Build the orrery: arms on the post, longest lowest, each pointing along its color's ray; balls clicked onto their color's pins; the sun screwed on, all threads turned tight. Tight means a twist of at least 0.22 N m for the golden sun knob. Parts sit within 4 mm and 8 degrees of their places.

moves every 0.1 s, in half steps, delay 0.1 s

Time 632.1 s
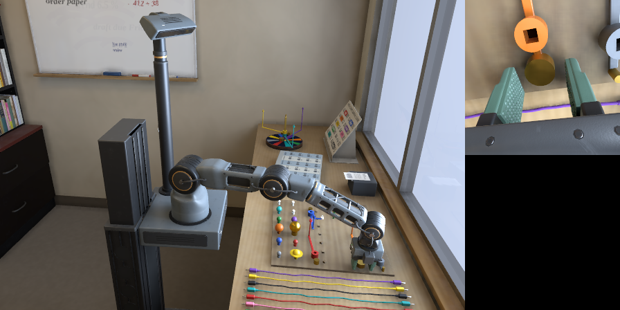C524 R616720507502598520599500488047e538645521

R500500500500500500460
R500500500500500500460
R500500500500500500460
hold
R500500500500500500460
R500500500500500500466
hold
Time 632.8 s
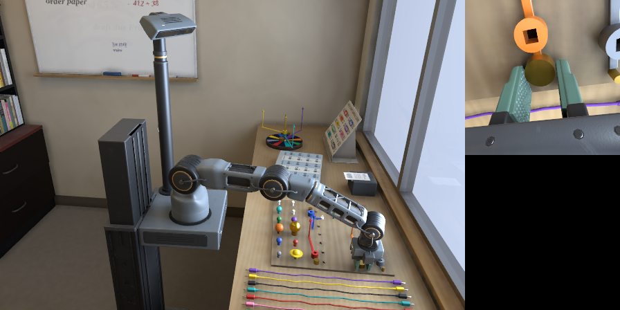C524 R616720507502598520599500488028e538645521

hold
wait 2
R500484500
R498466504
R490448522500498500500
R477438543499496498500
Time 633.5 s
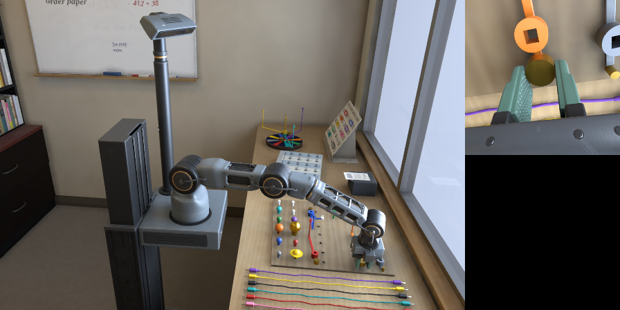C524 R616717507502598519599500488028e537641521

R463430565497486497500
R453424584496476495500
R447424595495466497500
R445424602492460496500
R443428603492458496500
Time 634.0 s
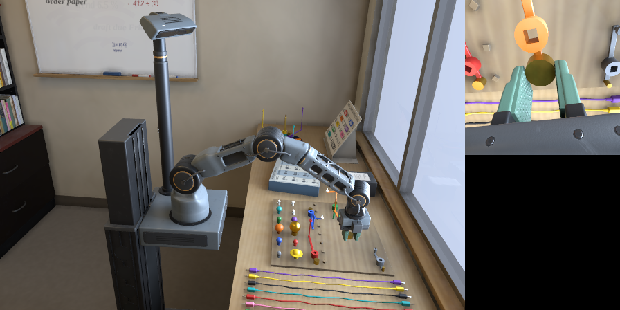C524 R606699525503599516600497504028e530611531

R443430603492456496500
R441430607490454498500
R443432606490454498500
R443432606492456499500
R443432606493456501500
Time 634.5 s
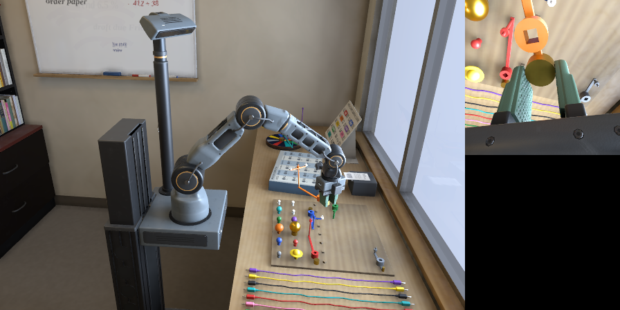C524 R590680553502600508590495544028e515590546

R443432606493456501500
R444434605493458501500
R448438599494468502500
R454446588496480501500
R466462565498490501500
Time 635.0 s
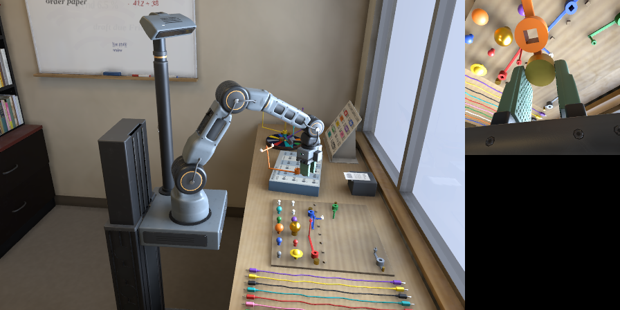C524 R575663580500600501568499573028e500581556

R478476545
R492488522501498502500
R498496507
hold
hold
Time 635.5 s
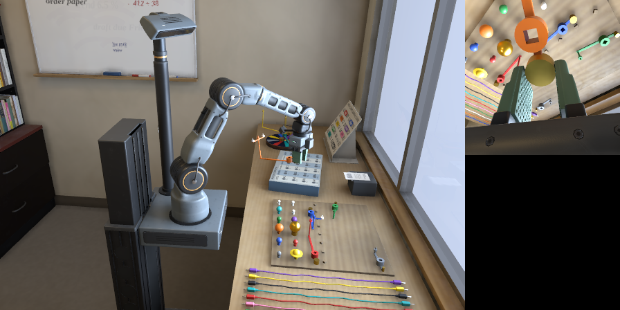C524 R570657590500600500564500577028e496579559

hold
B497500505
B492500513
B486500524
B481499534
R498498501 B476499542
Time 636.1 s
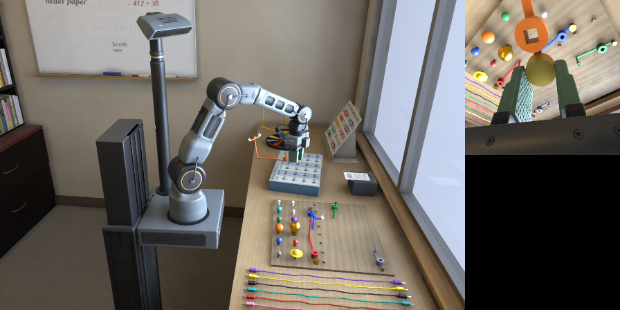C524 R565657595500600500561500579028e492579561

B471499549
B466498555
R497498500 B462498564
B459497569
B457497573
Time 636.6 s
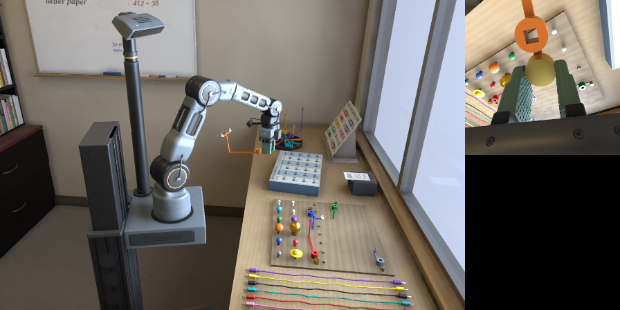C524 R537657617500600500545500590028e472579569

R500500500 B454497579
B453497579
B451496583
B452496583
B452496581
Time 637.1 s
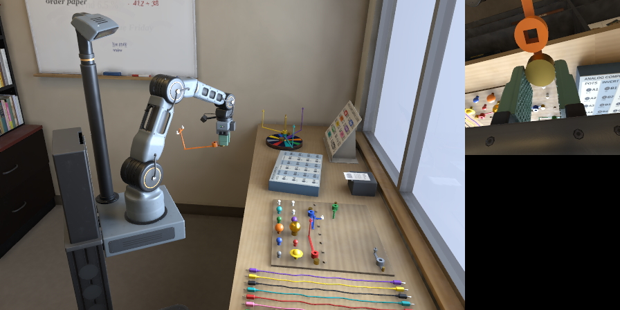C524 R488657639500600500517500599028e440579574

B454497576
B456497574
B459497570
B461497566
B466498557
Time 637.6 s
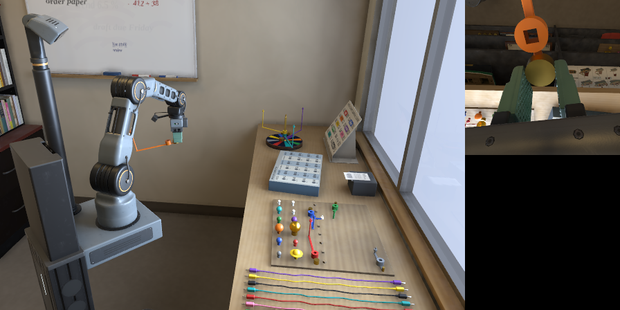C524 R435657645500600500488500599028e408579569

B471498549
B475498541
B480499533
R502498499 B486499523
R506500500 B492499515
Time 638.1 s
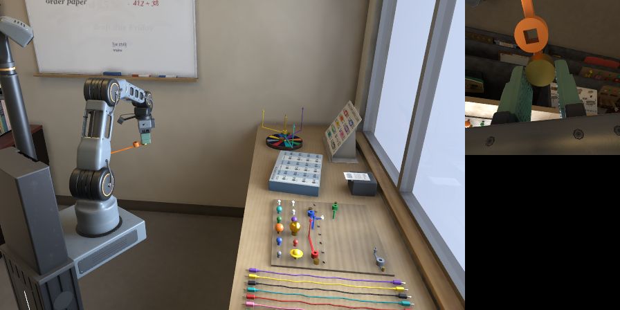C524 R402657641500600500471500596028e389579562

R506500500 B497499509
B505499509
B514499517
R500500503 B524500529
B533501542
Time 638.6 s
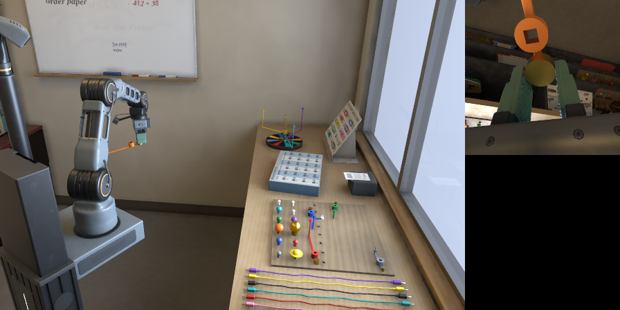C524 R399657642500600500467500595028e388579562

B541502551
B548502557
B554503563
R498500501 B561504570
B564505574
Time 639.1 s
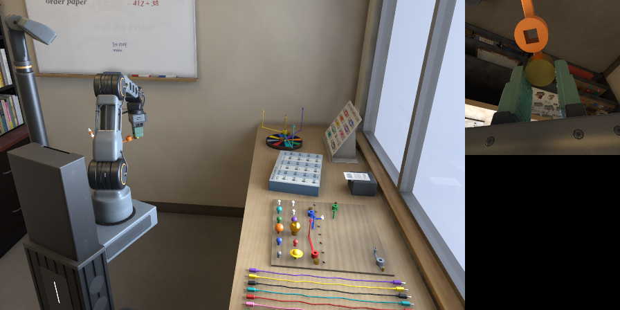C524 R389657663500600500452500588028e392579583

B568506575
B571506577
B571506575
B570506573
B569506573
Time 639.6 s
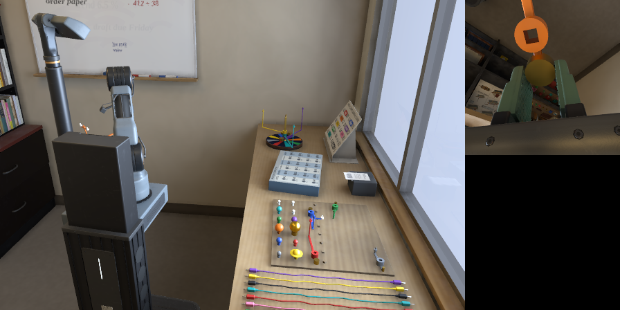C524 R365657694500600500430500571028e389579617

B565506567
B561505562
B555504553
B549504547
B542503541
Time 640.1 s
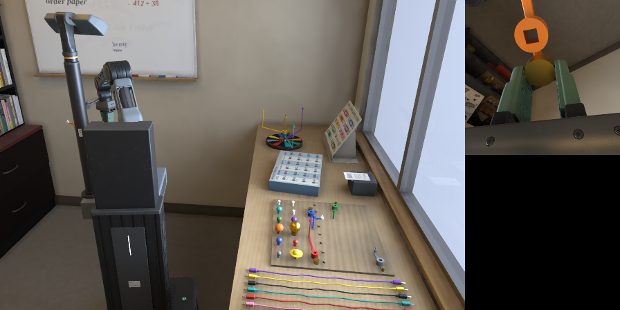C524 R337657715500600500414500552028e380579647

B533503531
R502498499 B524502521
R503498500 B514502512
R504498499
B502502497
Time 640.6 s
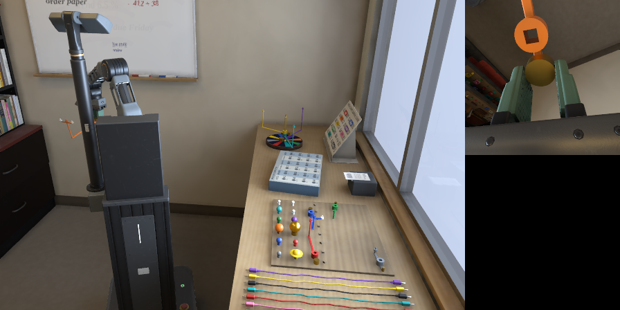C524 R322657724500600500409500542028e373579661

B503502493
B506501487
B509501478
B511501470
B513501463
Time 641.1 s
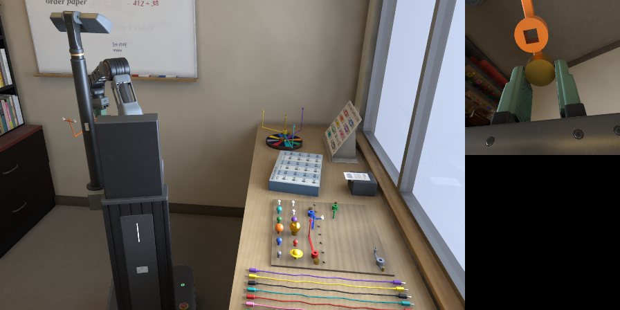C524 R326657729500600500411500545028e374579664

R501500502 B516501456
B518500449
B520500441
B522500435
R503498500 B525499431
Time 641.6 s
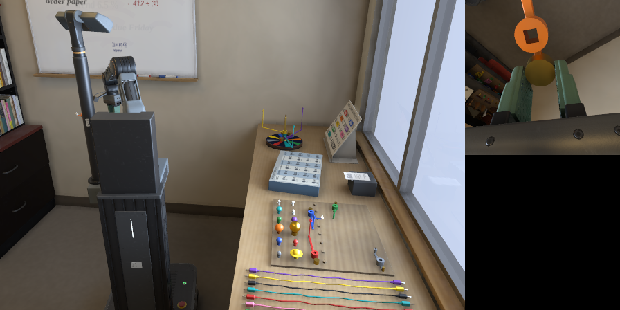C524 R341657746500600500418500557028e380579676

B527499424
B528498419
B529498416
R500498500500502500500 B531497412
R501500502 B532497410
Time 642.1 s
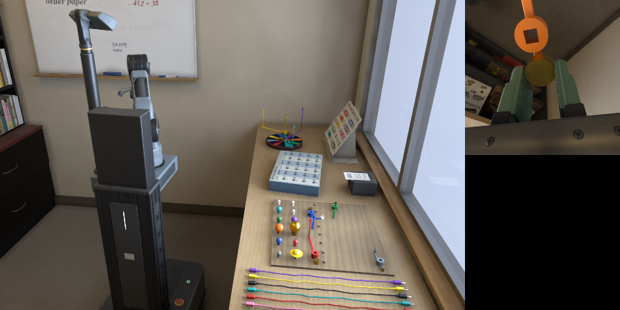C524 R372657770500600500433500575028e393579692

B534497408
B534496408
B535496405
B535496406
R502498499 B536496409
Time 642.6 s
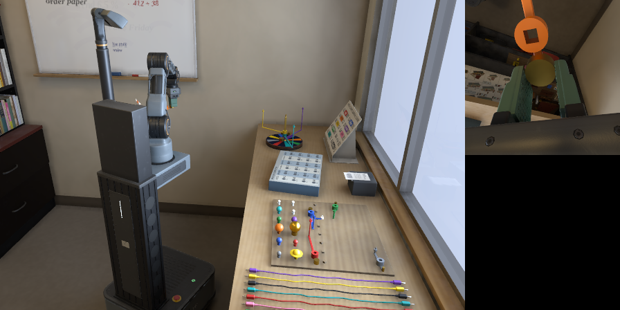C524 R420657788500600500461500592028e415579708

B536495408
B536495410
B536495411
B535496416
B534496417
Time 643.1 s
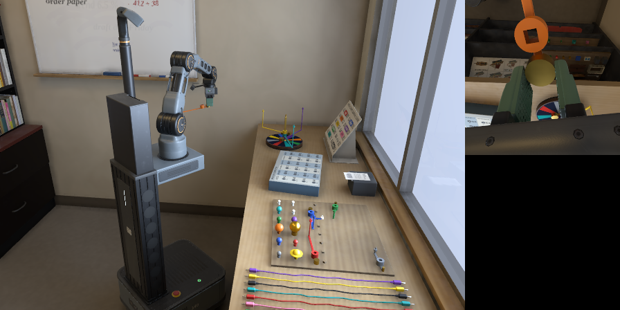C524 R474657790500600500493500600028e443579716

B534496419
B533496420
B531496426
B531496428
B529496432
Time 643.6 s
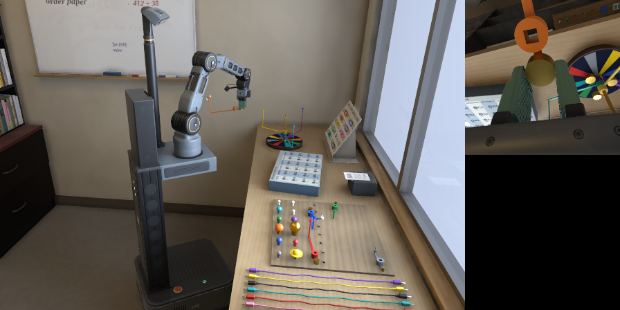C524 R522657777500600500524500597028e470579715

R500500500 B527497437
B525497441
B523497445
B522497449
B520497454
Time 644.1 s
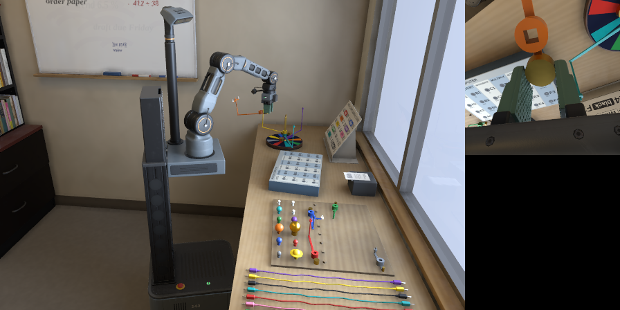C524 R557657756500600500547500588028e491579709

B517498462
R497498503 B515498466
B513498470
R498498501500498500500 B511498475
B508498481
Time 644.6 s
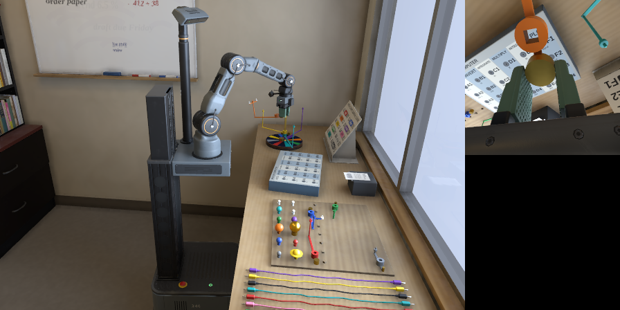C524 R576657738500600500560500580028e504579702

B506498487
B503498491
R500500500
hold
hold
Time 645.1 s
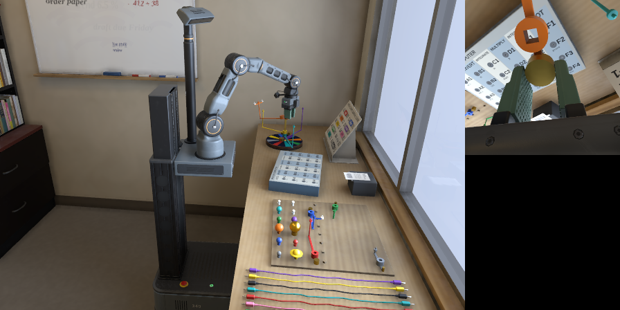C524 R581657733500600500563500578028e507579700

hold
R500500516500504500500 B500500500
R498500535500512500500
R498504554500534497500
R498506562503556495500
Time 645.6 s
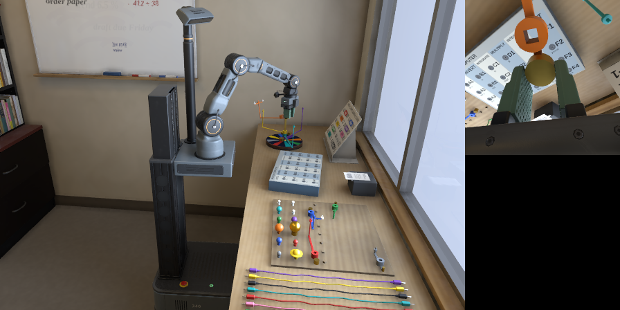C524 R580657736500600499566500575028e508580702

R496508561503572495500
R497506555503578495500
R500506552505580493500
R500508552508580494500
R498508554508582494500
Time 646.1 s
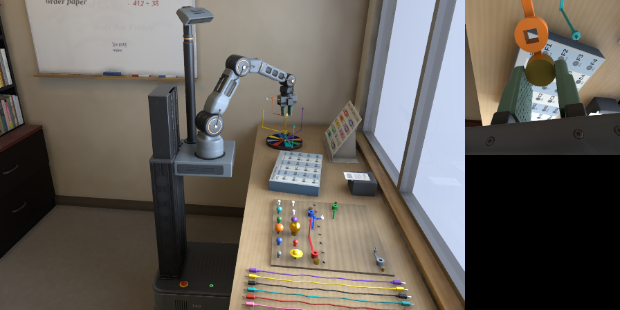C524 R580659752505600500598495521028e509582708

R497508552508580494500
R498506554509580492500
R499508551510580494500
R500508552512582495500
R498510554513580494500
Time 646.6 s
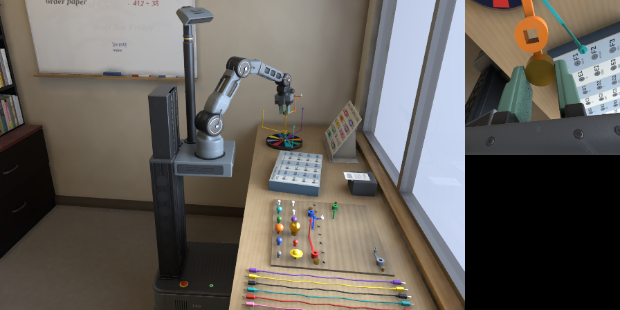C524 R579662766512599501585490449028e510586715

R498510554513580494500
R498510554515580493500
R499514558515574493500
R498518559515564496500
R497522552509542498500
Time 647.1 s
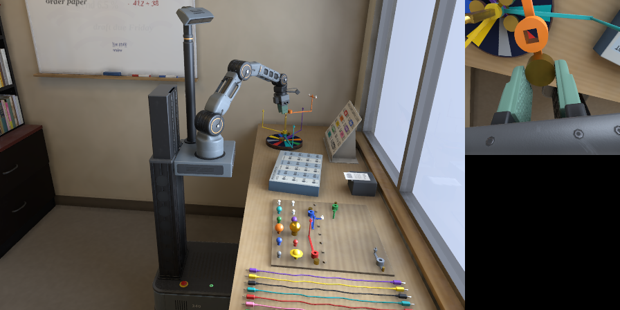C524 R579665781518598501529496404028e512591723

R497522537504520499500
R498514520
hold
hold
hold
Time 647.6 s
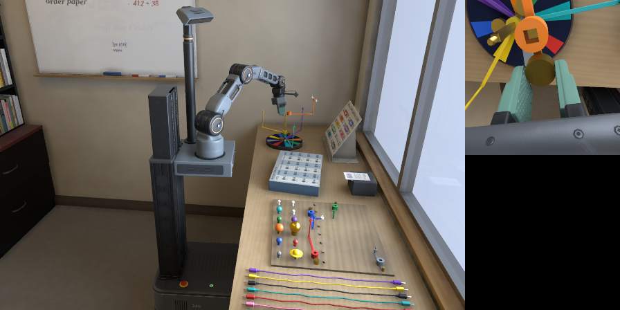C524 R578669790519598502509500400028e513596728

hold
R498498513
R495498528
R491500545500500497500
R489504552
R492510543
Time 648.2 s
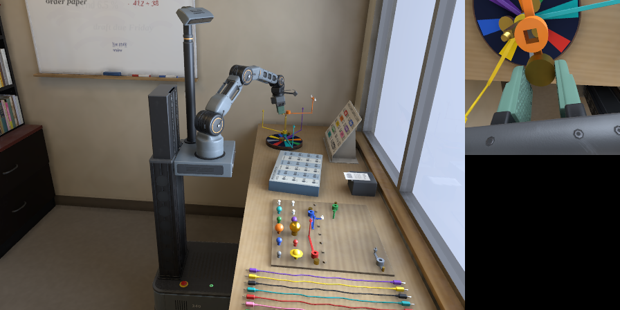C524 R577669795520598502509500400028e514599731

R495516528
R499522514
R498526504
R500522500
R500516500
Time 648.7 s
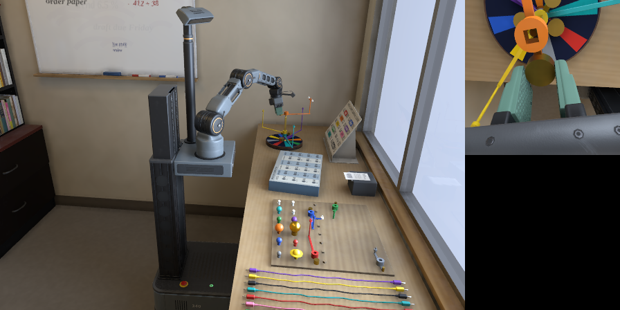C524 R576674802520598502509500400028e514605736

R500512500
R500510500
R499508498
R499506498
R502506499
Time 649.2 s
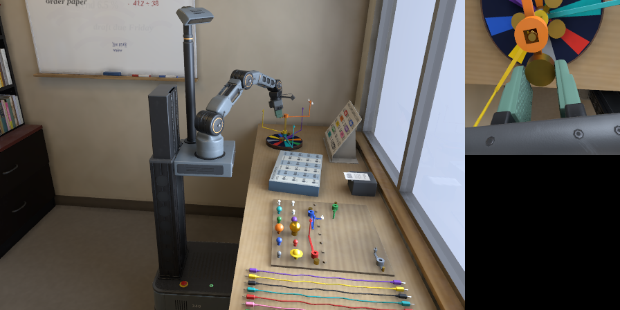C524 R576678802520598502509500400028e515606737

R502506499
hold
hold
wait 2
R500514500
R500532500
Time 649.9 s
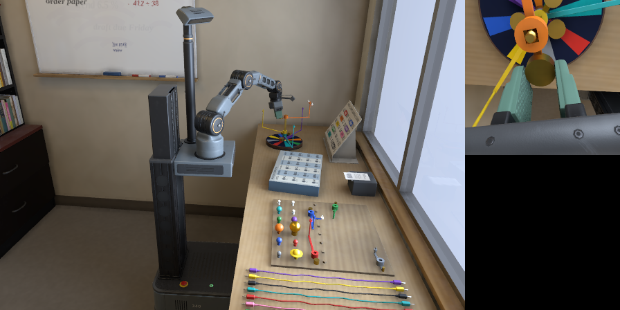C524 R576679802520598502509500400028e515606737

R500558500
R500570500
R502570499
R502556499
R502536499
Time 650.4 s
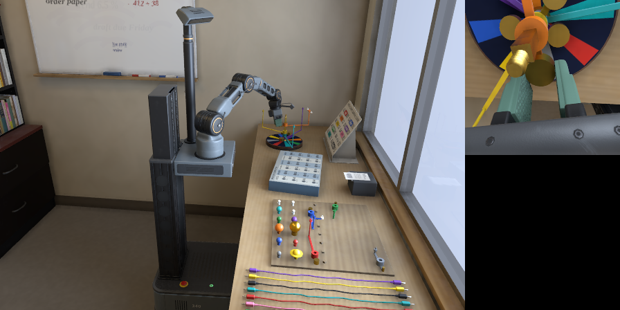C524 R576694802520598502509500400028e517612739

R500524500
hold
R500504500
hold
hold
R502500499500500500513
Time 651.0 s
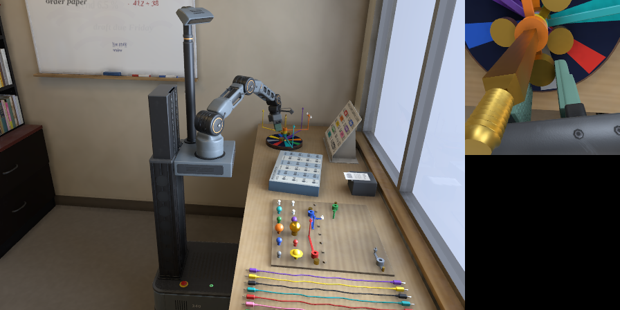C524 R576700802520598502509500400028e518614740

hold
hold
hold
hold
hold
R498492501
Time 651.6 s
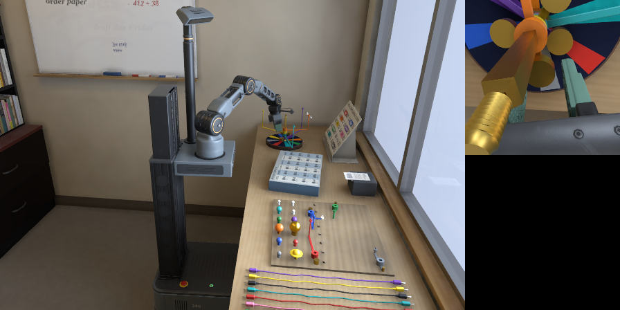C524 R576700802520598502509500400041e518614740

R500476500
R500462500
R499454496
R499452480
R497454456501502502500
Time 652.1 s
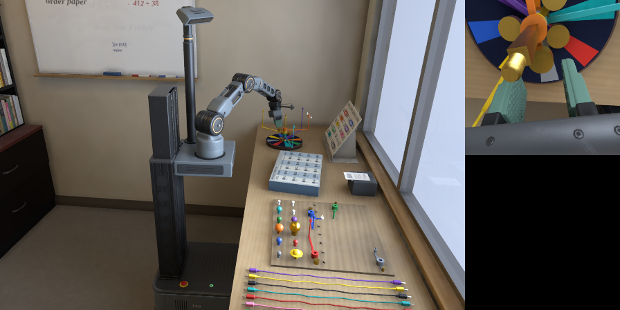C524 R576692801520598502509500400041e517611739

R495454426501508504500
R493454401502516506500
R490458386504524507500
R489462378502530509500
R489466378502532509500
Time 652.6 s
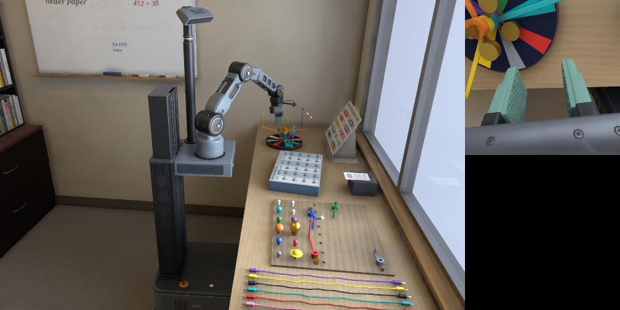C524 R574680778516599502496503400041e513593725

R489468376503534510500
R489470376503534510500
R490470377501534510500
R490470377501534510500
R489472376501534510500
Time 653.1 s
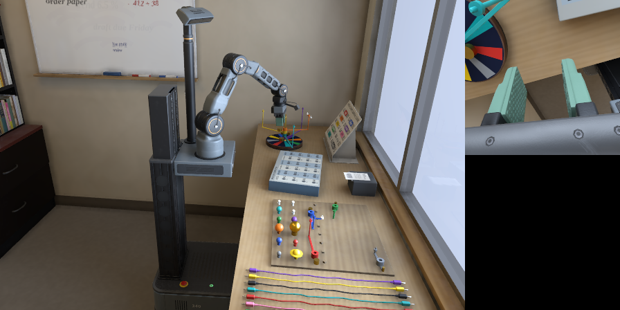C524 R571671745509600501466504406041e505580706

R489472376499532511500
R490472377498530510500
R490474383498526507500
R490478396500518506500
R493484417498512504500
